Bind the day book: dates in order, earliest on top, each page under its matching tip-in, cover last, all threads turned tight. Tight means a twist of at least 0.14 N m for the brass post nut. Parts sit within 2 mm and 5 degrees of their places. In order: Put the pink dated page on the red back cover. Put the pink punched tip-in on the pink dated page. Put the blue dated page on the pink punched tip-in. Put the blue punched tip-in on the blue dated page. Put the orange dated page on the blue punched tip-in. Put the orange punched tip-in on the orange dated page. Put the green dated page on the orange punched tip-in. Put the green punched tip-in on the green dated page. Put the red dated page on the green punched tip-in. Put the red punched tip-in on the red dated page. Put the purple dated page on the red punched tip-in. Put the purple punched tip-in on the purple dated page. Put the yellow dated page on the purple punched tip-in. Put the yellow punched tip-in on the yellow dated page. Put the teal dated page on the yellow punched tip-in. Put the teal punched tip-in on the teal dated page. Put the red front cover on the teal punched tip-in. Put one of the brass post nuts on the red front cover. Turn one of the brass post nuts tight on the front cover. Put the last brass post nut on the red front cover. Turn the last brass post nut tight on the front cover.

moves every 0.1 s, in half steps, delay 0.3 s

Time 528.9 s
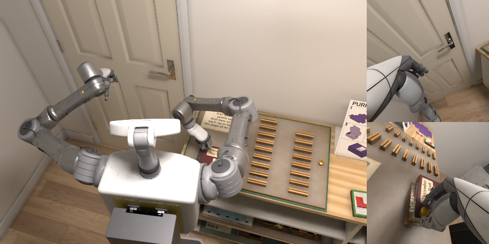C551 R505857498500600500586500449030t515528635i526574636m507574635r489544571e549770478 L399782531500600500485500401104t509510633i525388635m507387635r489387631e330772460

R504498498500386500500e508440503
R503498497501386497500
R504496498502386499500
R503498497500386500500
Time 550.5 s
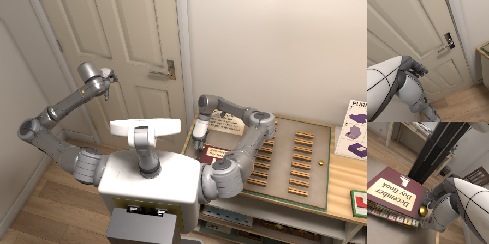C551 R505857499500600500456500410027t515529634i526572636m507572635r489543571e568782466 L399782531500600500485500401104t509510633i525388635m507387635r489387631e330771460

Rt501514495i498490497m499494497r500500499
Rt503530488i497482494m499487493r500500497
R502500499500506500500t505539481i497477491m499482490
R504500498500540500500t504538482m499483491r500500497
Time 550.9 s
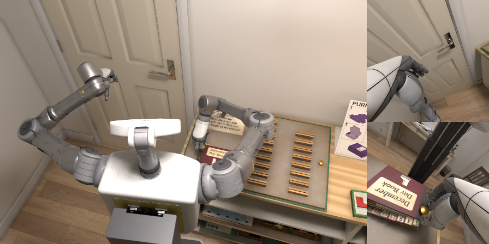C551 R505858499500600500456500410019t516533634i526570636m507566636r489543571e567782466 L399782531500600500485500401104t509510633i525388635m507387635r489387631e330771460

R504498498500570500500t504537482i496477491r500500497
R507498495500558500500t504536482m499488494r500500497
R506496493501526502500t504536482i493476490m500492496r500500497
Rt503534483i492474489m501505504r500501497
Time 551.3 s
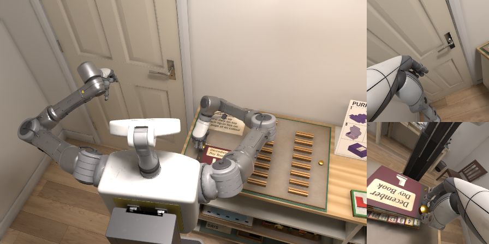C551 R504859500500600500441500419012t516537633i529568635m506561632r489543567e569783465 L399782531500600500485500401104t509510633i525388635m507387635r489387631e330771460

Rt503532485i493476491m501506505r500501497
R500498491t502524490i495483494m501505504r500500498
Rt500508497i498494498m500501501r500499501
Rt500499500i499500500m500500499r500499502
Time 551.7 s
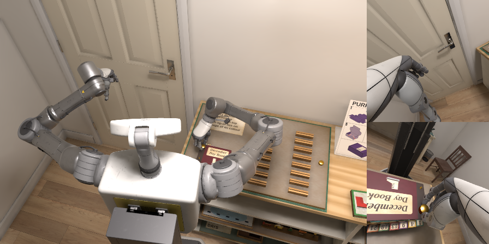C551 R505859500500600501427500431006t517538633i529570636m506552628r489544563e575784460 L399782531500600500485500401104t509510633i525388635m507387635r489387631e330771460

Ri500500499m500501500
Rt500500499i500501500m500502500
Rt500500499m500503501
Rt500498499i500503500m500506501
Rt499494501i499506500m500516505r500500502
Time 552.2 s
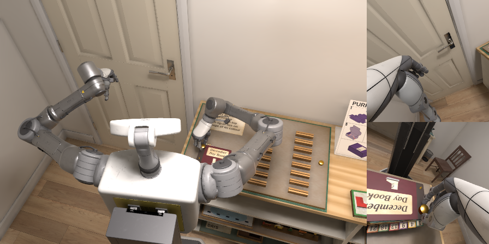C551 R505859500500600501427500431009t516536633i529571636m506551627r489543564e575784460 L399782531500600500485500401104t509510633i525388635m507387635r489387631e330771460

Rt498492501i499507499m500524507r500500505
Ri498505499m501529509r500500505
Rt499497501i497502500m502531510r500500504
Ri497497501m502511504
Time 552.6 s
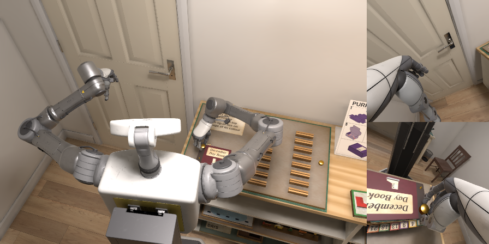C551 R505858500500600500427500432016t516532633i529575636m505554626r489543565e576784460 L399782531500600500485500401104t509510633i525388635m507387635r489387631e330771460

Rm500496500r500500502
Ri500497500m500491499
hold
hold
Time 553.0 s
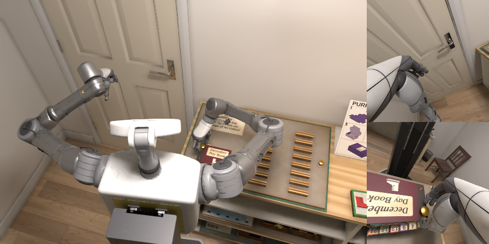C551 R505858499500600500427500432037t515527634i526577636m507583637r489543570e576784460 L399781531500600500485500401104t509510633i525388635m507387635r489387631e330771460

hold
hold
Re496474515
Re495454524
Re492446527
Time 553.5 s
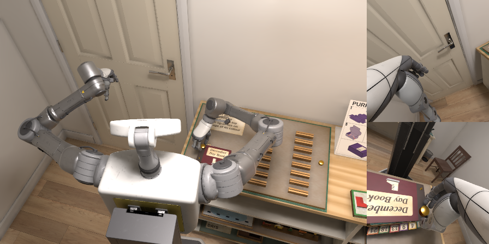C551 R505859499500600500427500432032t515527634i526575636m507575635r489543571e576784460 L399782531500600500485500401104t509510633i525388635m507387635r489387631e330771460

Re491452524
R501494497t500497500i500502500m500502500e488458523
R501484497t499495500i500505500m500505500e496474511
R507470497500496500500e502484504
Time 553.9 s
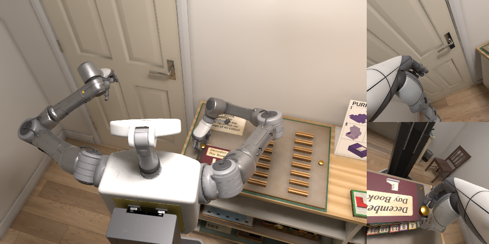C551 R505859499500600500427500432032t515527634i526575636m507575635r489543571e575777463 L399782531500600500485500401104t509510633i525388635m507387635r489387631e330771460

R532458493500478500500
R561456489500458500500
R586468487500438500500
R601482482499426498500
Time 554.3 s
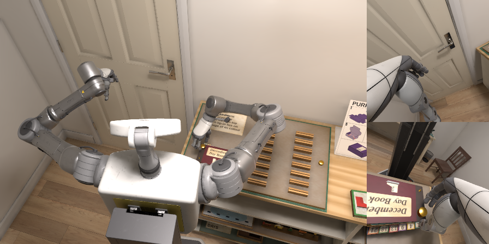C551 R506855499500600500429500430041t514522634i526579636m507580635r489543571e575769466 L399782531500600500485500401104t509510633i525388635m507387635r489387631e330771460

R610488483499420498500
R612490482499420498500
R611492480499420498500
R611494480498418496500
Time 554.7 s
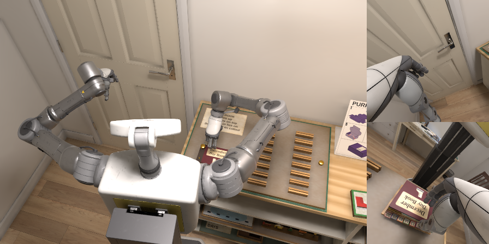C551 R524849496500600501467501406042t514522634i526580636m507580635r489543571e578763465 L399782531500600500485500401104t509510633i525388635m507387635r489387631e330771460

R611496480498418496500
R611498480498420496500
R611500480499420498500e532460473
R611500480501420497500e537456464
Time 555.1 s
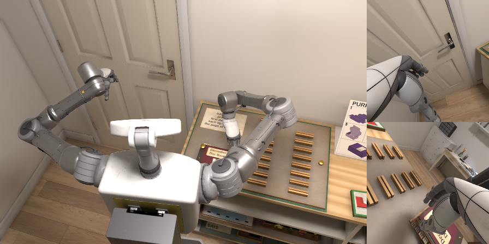C551 R544848493499600501517501401042t514522634i526580636m507580635r489543571e583756462 L399782531500600500485500401104t509510633i525388635m507387635r489387631e330771460

R611498480501420497500e537454460
R611498480499420498500e545462448
R611496480499420498500e547460438
R611498480501420497500
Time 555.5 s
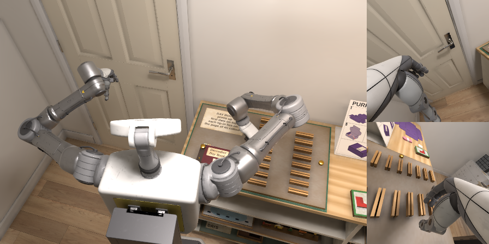C551 R566848490499600501567501426042t514522634i526580636m507580635r489543571e590747456 L399782531500600500485500401104t509510633i525388635m507387635r489387631e330771460

R610500478501420497500
R611498480501418497500
R611498480501420497500
R611496480501420497500
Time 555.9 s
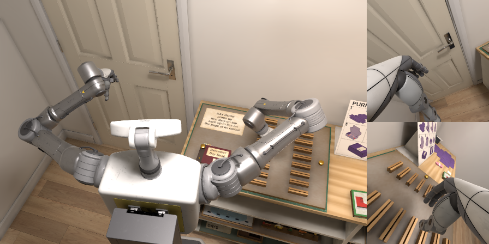C551 R589848486499600500597501474042t514522634i526580636m507580635r489543571e601738443 L400782531500600500485500401104t509510633i525388635m507387635r489387631e330772460

R611496480502420499500e533478401
R611498480502420499500
R609500481502422499500e520494420
R606508478502428499500e511502454
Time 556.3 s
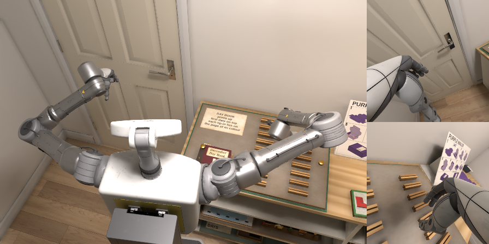C551 R615848483500600499593501538042t514522634i526580636m507580635r489543571e610732422 L400781531500600500485500401104t509510633i525388635m507387635r489387631e330772460

R597522482503444501500e497504514
R589532490506462498500
R583540495505476496500
R572552490502482499500e488554568
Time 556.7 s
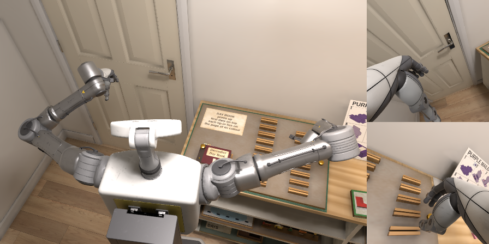C551 R636850478499600499561502579042t514522634i526580636m507580635r489543571e615730407 L400781531500600500485500401104t509510633i525388635m507387635r489387631e330772460

R548552490500488500500
R524544490
R506524493
R498508496
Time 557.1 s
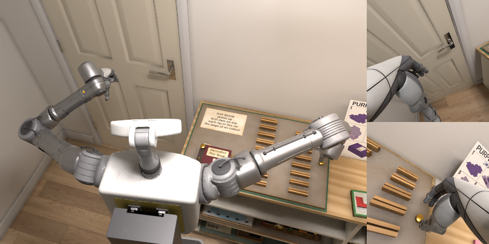C551 R652860477499600500546501589042t514522634i526580636m507580635r489543571e611735421 L400782531500600500485500401104t509510633i525388635m507387635r489387631e330772460

hold
hold
hold
R499498498
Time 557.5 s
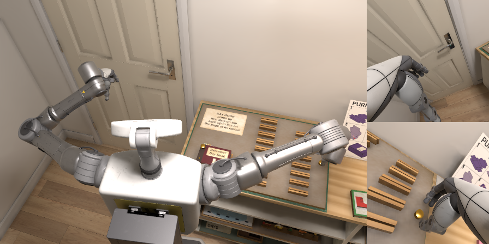C551 R654865476500600500546500589042t514522634i526580636m507580635r489543571e612742421 L400781531500600500485500401104t509510633i525388635m507387635r489387631e330771460

R499500498
R499506498
R497514499
R497524499
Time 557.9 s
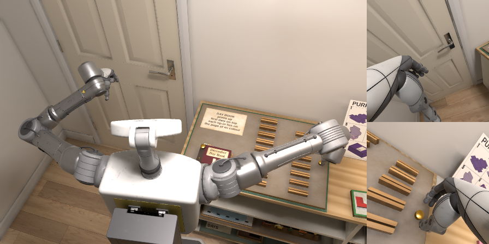C551 R654865477500600500546500589042t514522634i526580636m507580635r489543571e612742421 L400781531500600500485500401104t509510633i525388635m507387635r489387631e330772460

R497530499
R499526498
R499516498
R497506499
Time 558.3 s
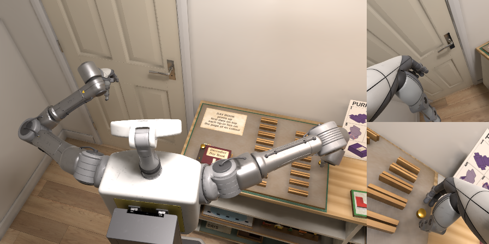C551 R654868477500600500546500589042t514522634i526580636m507580635r489543571e612745421 L400781531500600500485500401104t509510633i525388635m507387635r489387631e330772460

hold
hold
hold
hold
